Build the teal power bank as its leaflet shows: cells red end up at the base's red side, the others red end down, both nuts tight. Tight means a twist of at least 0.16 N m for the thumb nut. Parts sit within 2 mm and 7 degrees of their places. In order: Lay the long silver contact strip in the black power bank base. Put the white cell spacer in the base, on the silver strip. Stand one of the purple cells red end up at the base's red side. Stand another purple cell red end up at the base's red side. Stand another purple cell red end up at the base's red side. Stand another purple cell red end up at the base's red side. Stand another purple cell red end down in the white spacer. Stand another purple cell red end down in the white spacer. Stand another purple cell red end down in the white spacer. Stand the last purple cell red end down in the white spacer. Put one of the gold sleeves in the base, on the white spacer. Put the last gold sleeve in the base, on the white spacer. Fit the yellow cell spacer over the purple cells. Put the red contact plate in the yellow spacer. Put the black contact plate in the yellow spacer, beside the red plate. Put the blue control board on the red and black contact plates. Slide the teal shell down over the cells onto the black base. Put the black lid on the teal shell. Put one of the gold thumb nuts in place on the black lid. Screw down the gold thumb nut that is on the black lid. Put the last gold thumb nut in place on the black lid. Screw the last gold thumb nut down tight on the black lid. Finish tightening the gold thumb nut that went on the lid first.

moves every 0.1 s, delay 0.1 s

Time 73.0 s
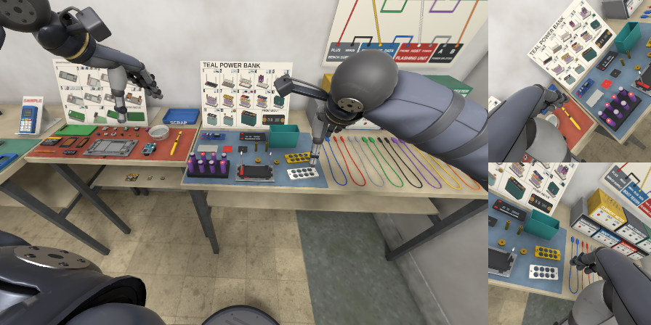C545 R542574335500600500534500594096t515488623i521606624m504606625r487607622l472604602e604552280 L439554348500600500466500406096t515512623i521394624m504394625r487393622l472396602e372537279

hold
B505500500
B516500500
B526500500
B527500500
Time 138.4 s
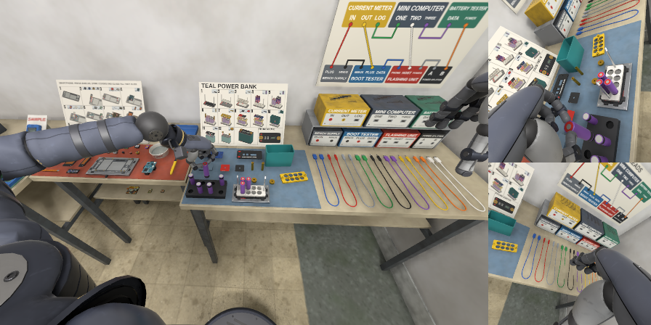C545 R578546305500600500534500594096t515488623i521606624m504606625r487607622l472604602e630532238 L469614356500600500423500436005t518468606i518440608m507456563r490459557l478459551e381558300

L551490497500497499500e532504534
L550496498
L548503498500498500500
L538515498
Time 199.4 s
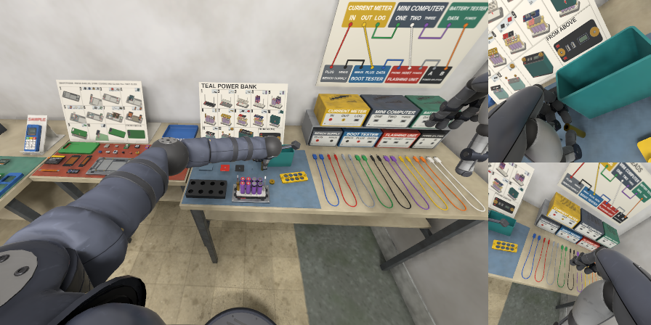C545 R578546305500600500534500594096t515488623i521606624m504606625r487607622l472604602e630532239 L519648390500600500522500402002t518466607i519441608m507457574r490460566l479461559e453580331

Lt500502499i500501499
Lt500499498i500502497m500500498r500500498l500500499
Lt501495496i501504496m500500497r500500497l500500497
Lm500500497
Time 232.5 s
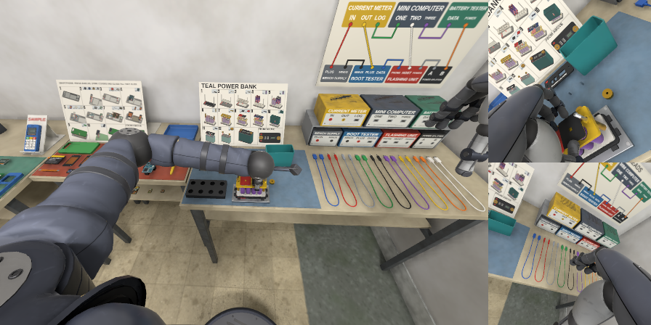C545 R578546305500600500534500594096t515488623i521606624m504606625r487607622l472604602e630532238 L511634356493600501496501400022t516479607i517430608m506455563r490457556l478458551e433573331

L499500500
L499502500
L500504500e502497501
L500504500e502497501
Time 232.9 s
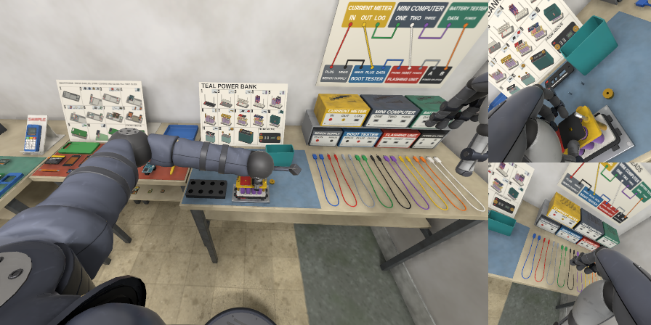C545 R578546305500600500534500594096t515488623i521606624m504606625r487607622l472604602e630532239 L511635357493600501496501400022t516479607i517430608m506455563r490457556l478458551e433573331

Le501501500
hold
hold
hold
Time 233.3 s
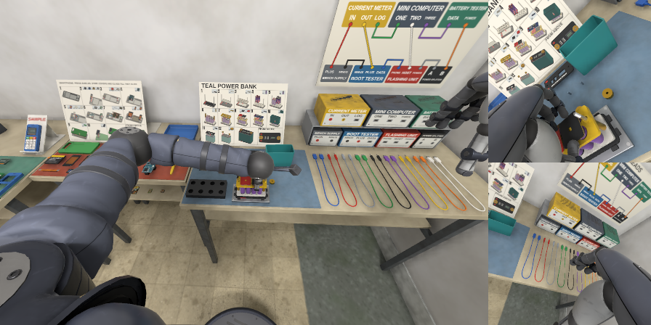C545 R578546305500600500534500594096t515488623i521606624m504606625r487607622l472604602e630532239 L511635357493600501496501400022t516479607i517430608m506455563r490457556l478458551e433573331

hold
L500499500
L500496500
L500496500
hold
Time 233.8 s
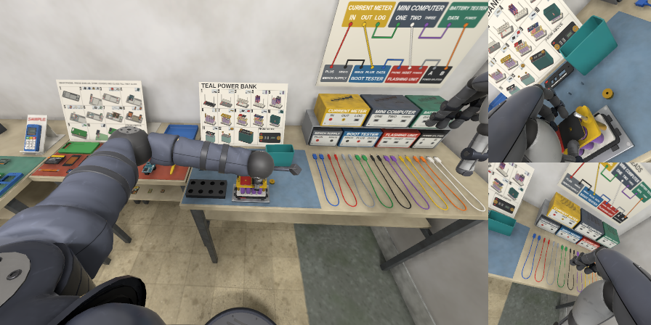C545 R578546305500600500534500594096t515488623i521606624m504606625r487607622l472604602e630532239 L511634357493600501496501400022t516479607i517430608m506455563r490457556l478458551e433572331

L500501499
L500503500
L500504500
L500504500
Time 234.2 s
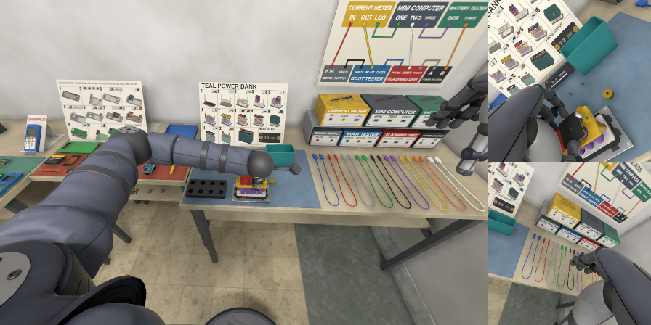C545 R578546305500600500534500594096t515488623i521606624m504606625r487607622l472604602e630532239 L511635357493600501496501400022t516479607i517430609m506455563r490457556l478458551e433572331

hold
hold
L500499500
L500496500
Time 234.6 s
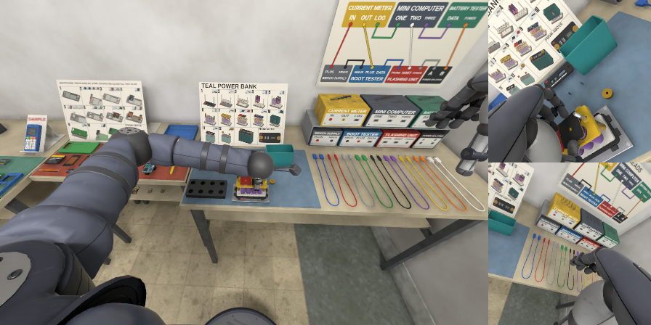C545 R578546305500600500534500594096t515488623i521606624m504606625r487607622l472604602e630532239 L511635357493600501496501400022t516479607i517430608m506455563r490457556l478458551e433573331

hold
hold
L500501500
L500502500
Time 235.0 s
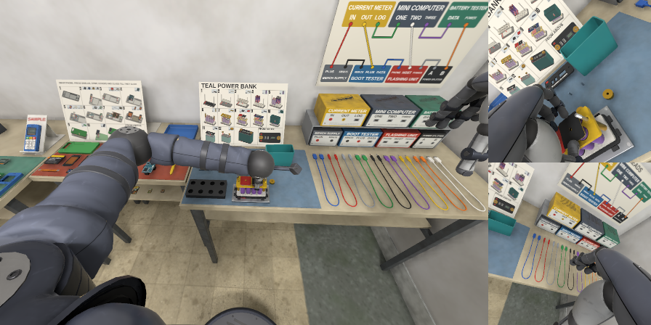C545 R578546305500600500534500594096t515488623i521606624m504606625r487607622l472604602e630532239 L511634356493600501496501400022t516479607i517430609m506455563r490457556l478458551e433572331

L500504500
L500504500
hold
hold
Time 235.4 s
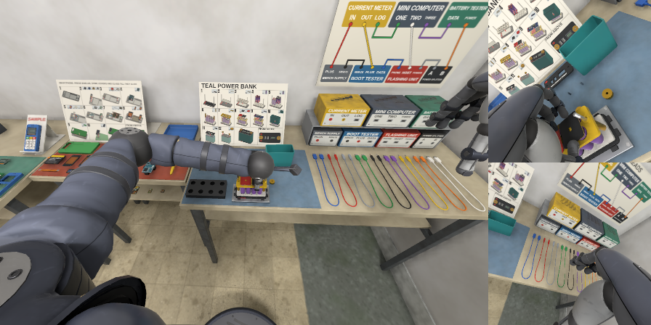C545 R578546305500600500534500594096t515488623i521606624m504606625r487607622l472604602e630532239 L511635357493600501496501400022t516479607i517430608m506455563r490457556l478458551e433573331

hold
hold
hold
L500497500
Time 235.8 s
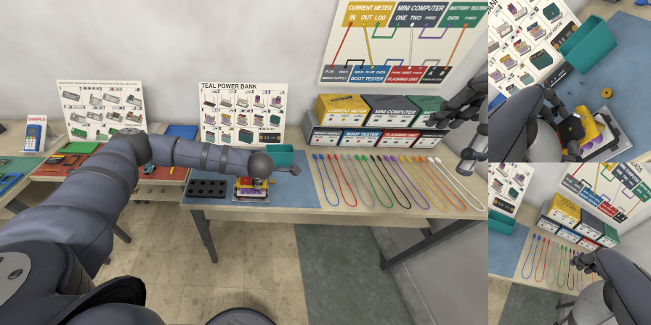C545 R578546305500600500534500594096t515488623i521606624m504606625r487607622l472604602e630532239 L511636357493600501496501400022t516479607i517430609m506455563r490457556l478458551e433573331

L500494500
L500495500
hold
L499501499
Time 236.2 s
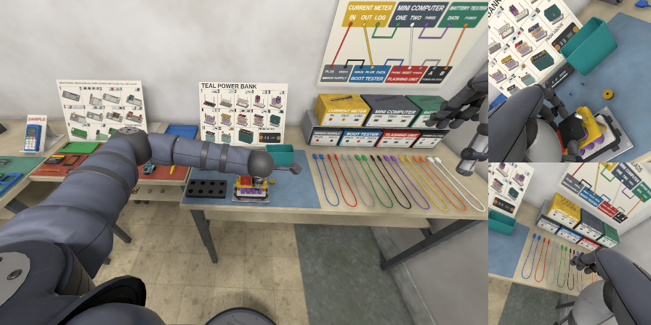C545 R578546305500600500534500594096t515488623i521606624m504606625r487607622l472604602e630532239 L511634357493600501496501400022t516479607i517430609m506455563r490457556l478458551e433573331

L499503500
L500504500
L500504500
hold
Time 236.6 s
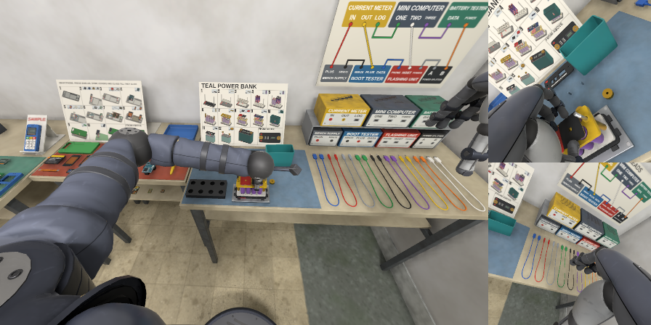C545 R578546305500600500534500594096t515488623i521606624m504606625r487607622l472604602e630532239 L511635357493600501496501400022t516479607i517430608m506455563r490457556l478458551e433573331

hold
hold
L500499500
L500496500
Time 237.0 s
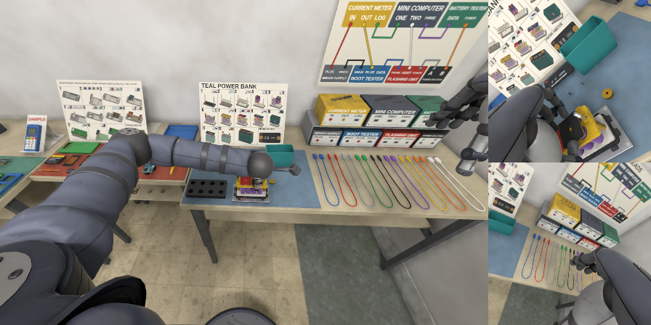C545 R578546305500600500534500594096t515488623i521606624m504606625r487607622l472604602e630532239 L511635357493600501496501400022t516479607i517430609m506455563r490457556l478458551e433573331

hold
hold
L500501499
L500502499
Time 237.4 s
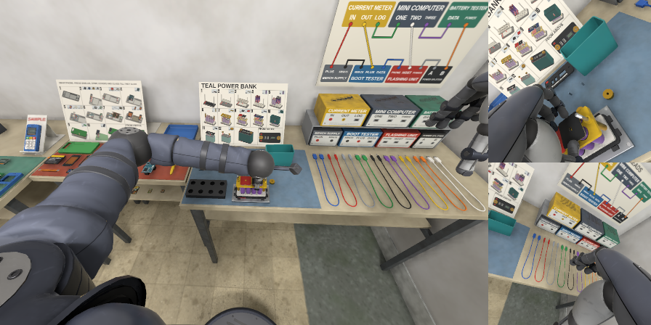C545 R578546305500600500534500594096t515488623i521606624m504606625r487607622l472604602e630532239 L511634357493600501496501400022t516479607i517430609m506455563r490457556l478458551e433573331

L500504500
L500504500
hold
hold
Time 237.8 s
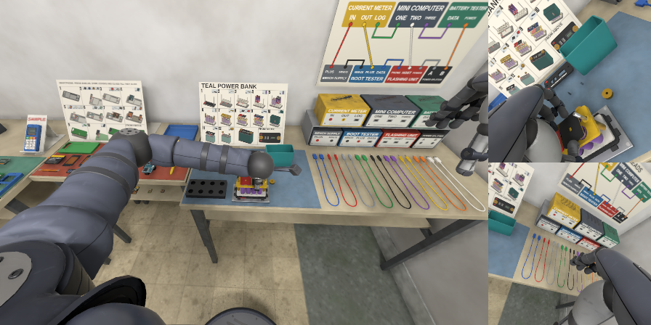C545 R578546305500600500534500594096t515488623i521606624m504606625r487607622l472604602e630532239 L511635357493600501496501400022t516479607i517430609m506455563r490457556l478458551e433573331

L500499500e501496501
L500496500
hold
L500499501
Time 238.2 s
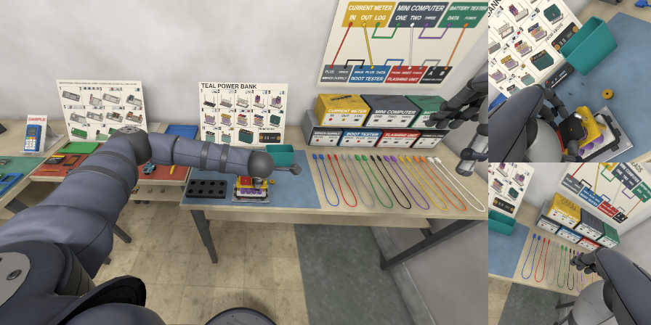C545 R578546305500600500534500594096t515488623i521606624m504606625r487607622l472604602e630532238 L511634356493600501496501400022t516479607i517430609m506455563r490457556l478458551e433572331

L499501501
L500503500
L500504500
L500504500
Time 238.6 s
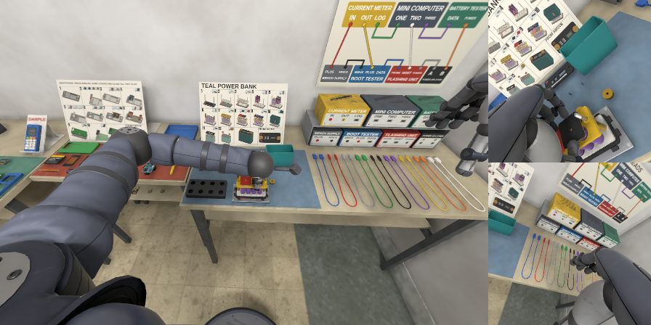C545 R578546305500600500534500594096t515488623i521606624m504606625r487607622l472604602e630532239 L511635357493600501496501400022t516479607i517430609m506455563r490457556l478458551e433573331

hold
hold
hold
L499500500
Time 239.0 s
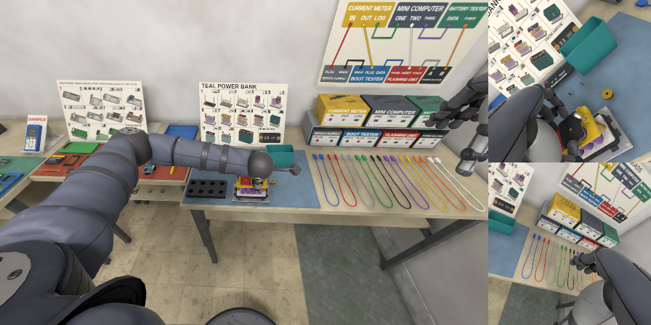C545 R578546305500600500534500594096t515488623i521606624m504606625r487607622l472604602e630532239 L511635357493600501496501400022t516479607i517430609m506455563r490457556l478458551e433573332

L499497500
L500497501
hold
L500500500
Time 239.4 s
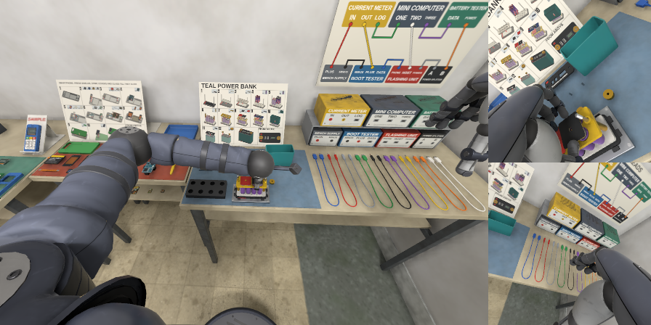C545 R578546305500600500534500594096t515488623i521606624m504606625r487607622l472604602e630532239 L511634357493600501496501400022t516479607i517430609m506455563r490457556l478458551e433572331

L500502499
L500504500
L500504500
L500503500
hold
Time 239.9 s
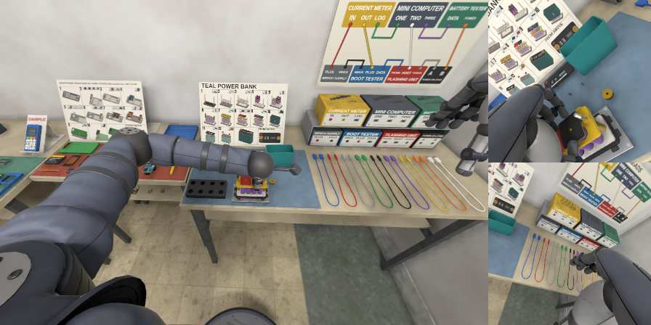C545 R578546305500600500534500594096t515488623i521606624m504606625r487607622l472604602e630532239 L511635357493600501496501400022t516479607i517430609m506455563r490457556l478458551e433573331

hold
L500500500
L500497500
hold
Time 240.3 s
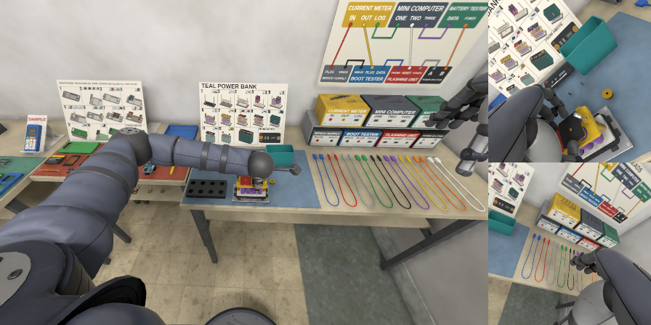C545 R578546305500600500534500594096t515488623i521606624m504606625r487607622l472604602e630532239 L511635357493600501496501400022t516479607i517430609m506455563r490457556l478458551e433573331

hold
L500500500
L500502500
L500504500
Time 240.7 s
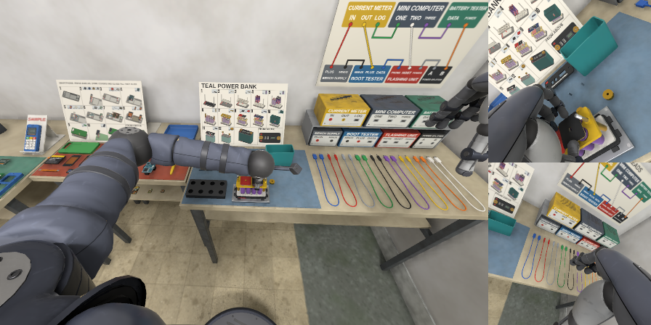C545 R578546305500600500534500594096t515488623i521606624m504606625r487607622l472604602e630532239 L511635357493600501496501400022t516479607i517430609m506455563r490457556l478458551e433573331

L500504500
hold
hold
hold
L499500500
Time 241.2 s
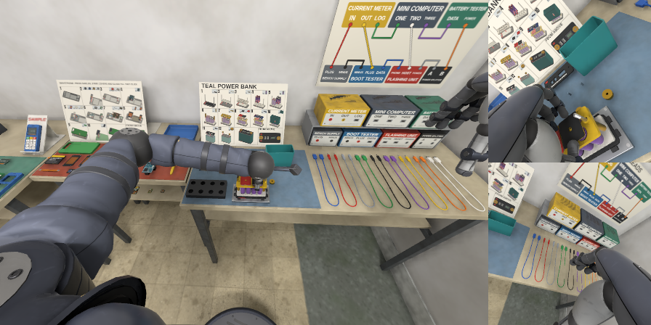C545 R578546305500600500534500594096t515488623i521606624m504606625r487607622l472604602e630532239 L511635357493600501496501400022t516479607i517430609m506455563r490457556l478458551e433573331

L499497500
L500497500
hold
L500500499
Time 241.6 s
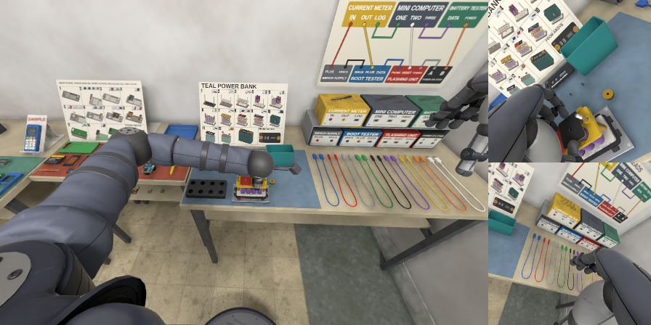C545 R578546305500600500534500594096t515488623i521606624m504606625r487607622l472604602e630532238 L511634357493600501496501400022t516479607i517430609m506455563r490457556l478458551e433573331

L500502500
L500504500
L500504500
hold
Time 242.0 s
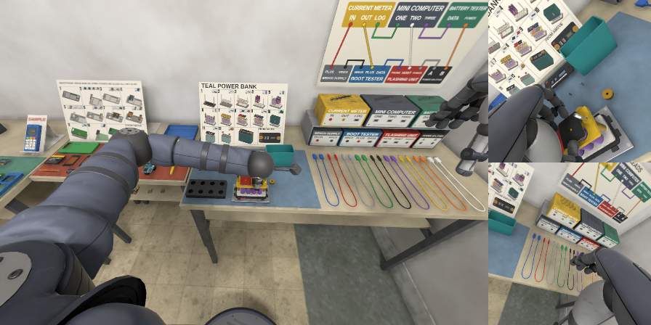C545 R578546305500600500534500594096t515488623i521606624m504606625r487607622l472604602e630532239 L511635357493600501496501400022t516479607i517430609m506455563r490457556l478458551e433573331

hold
L500503500
hold
hold
L499500500
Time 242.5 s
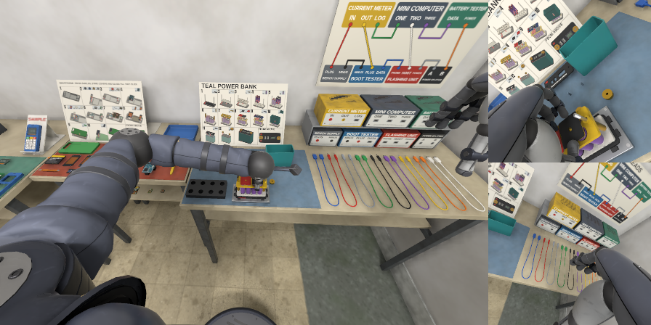C545 R578546305500600500534500594096t515488623i521606624m504606625r487607622l472604602e630532239 L511635357493600501496501400022t516479607i517430609m506455563r490457556l478458551e433573331

L499497500
L500497500
hold
L500500500
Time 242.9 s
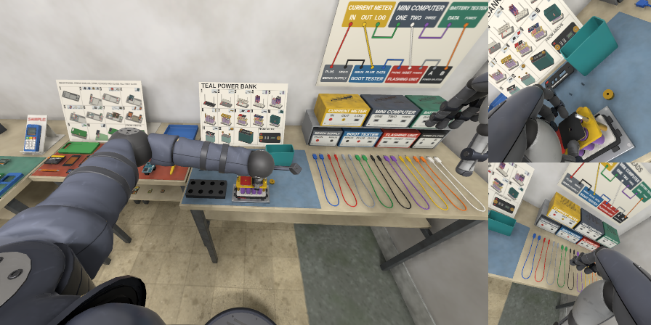C545 R578546305500600500534500594096t515488623i521606624m504606625r487607622l472604602e630532238 L511634357493600501496501400022t516479607i517430609m506455563r490457556l478458551e433573331

L500502500e502497501
L500504500
L500504500
hold
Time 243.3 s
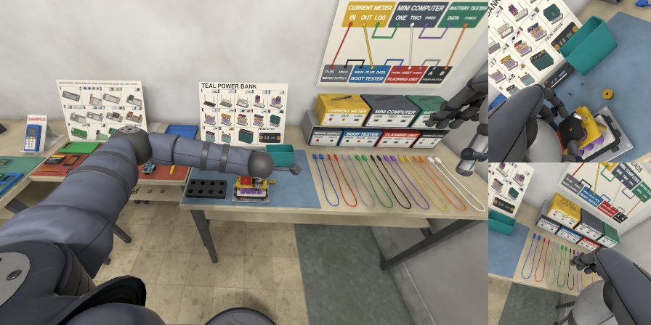C545 R578546305500600500534500594096t515488623i521606624m504606625r487607622l472604602e630532239 L511635357493600501496501400022t516479607i517430609m506455563r490457556l478458551e433572331

hold
hold
L500500500
L499497500
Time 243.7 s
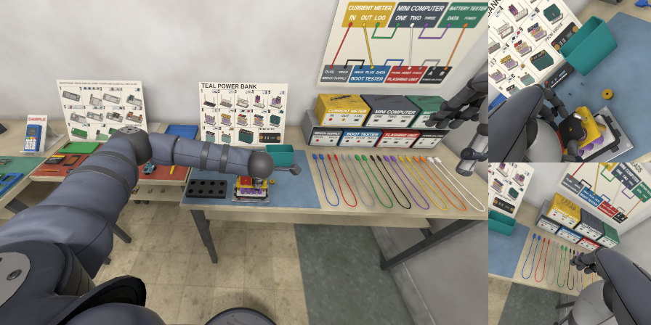C545 R578546305500600500534500594096t515488623i521606624m504606625r487607622l472604602e630532239 L511635357493600501496501400022t516479607i517430609m506455563r490457556l478458551e433572332

L500497500
hold
L500501499
L500503500
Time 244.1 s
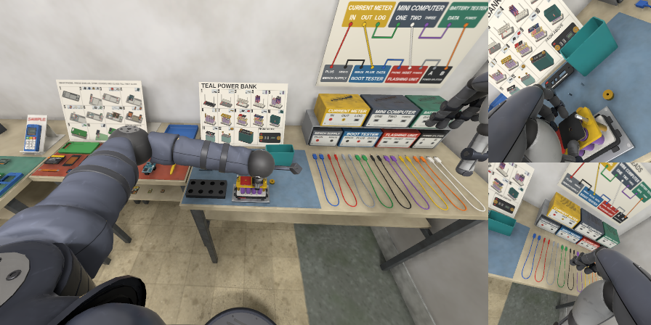C545 R578546305500600500534500594096t515488623i521606624m504606625r487607622l472604602e630532239 L511634357493600501496501400022t516479607i517430609m506455563r490457556l478458551e433572331

L500504500
L500504500
hold
hold
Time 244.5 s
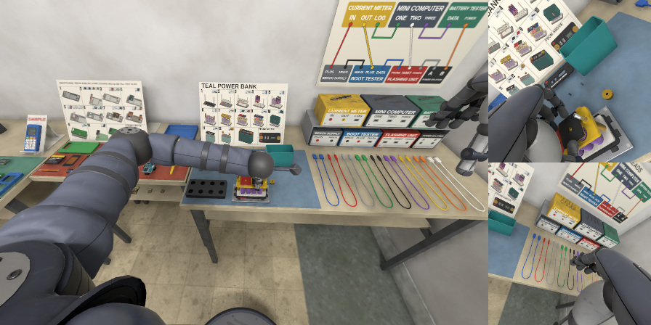C545 R578546305500600500534500594096t515488623i521606624m504606625r487607622l472604602e630532239 L511635357493600501496501400022t516479607i517430609m506455563r490457556l478458551e433573332

hold
L499500500
L499497500
L499495500
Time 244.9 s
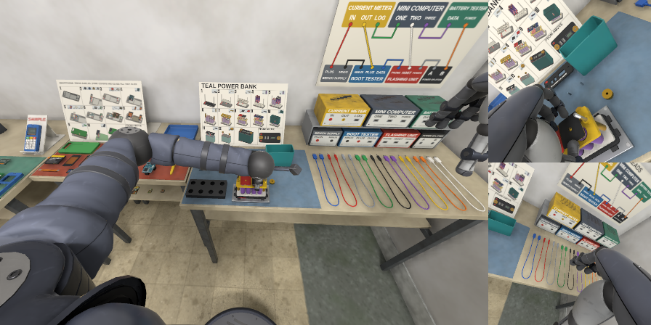C545 R578546305500600500534500594096t515488623i521606624m504606625r487607622l472604602e630532239 L511635357493600501496501400022t516479607i517430609m506455563r490457556l478458551e433573331

L499494500
hold
hold
hold
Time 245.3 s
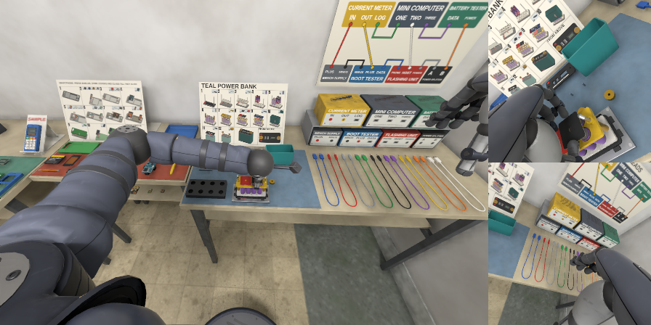C545 R578546305500600500534500594096t515488623i521606624m504606625r487607622l472604602e630532239 L511633357493600501496501400022t516479607i517430609m506455563r490457556l478458551e432572331

L501501500501499502500
L501503500501499503500
L501504499501500503500
L500505499501500502500
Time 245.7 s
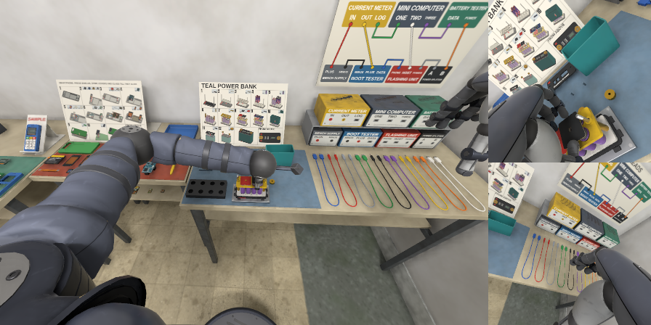C545 R578546305500600500534500594096t515488623i521606624m504606625r487607622l472604602e630532239 L511634357491600502497502400022t516479607i517430609m506455563r490457556l478458551e434572332

L500504500
L500504500
L500503500
hold
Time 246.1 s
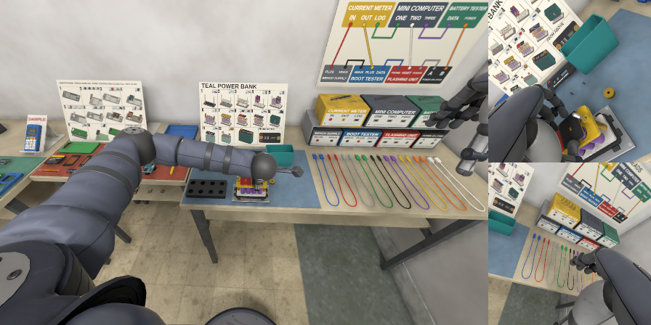C545 R578546305500600500534500594096t515488623i521606624m504606625r487607622l472604602e630532239 L511635357489599503497503400022t516479607i517430609m506455563r490457556l478458551e435573332

hold
L500499500
L500496500
hold
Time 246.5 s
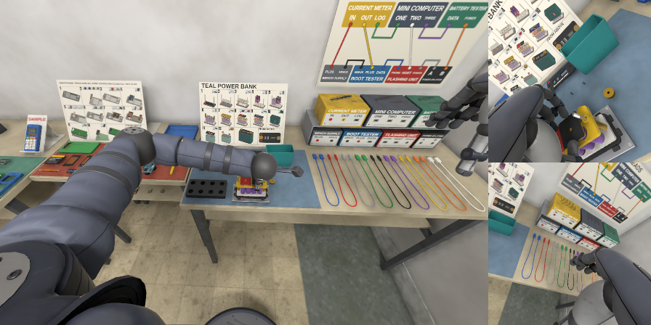C545 R578546305500600500534500594096t515488623i521606624m504606625r487607622l472604602e630532239 L511635357489599503497502400022t516479607i517430609m506455563r490457556l478458551e435573332

hold
L500501499
L500502500
L500504500
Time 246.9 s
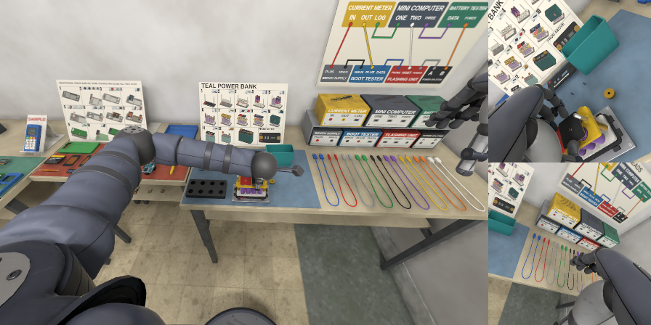C545 R578546305500600500534500594096t515488623i521606624m504606625r487607622l472604602e630532239 L511635357489599503497502400022t516479607i517430609m506455563r490457556l478458551e435573332

L500504500
hold
hold
L500503500
hold
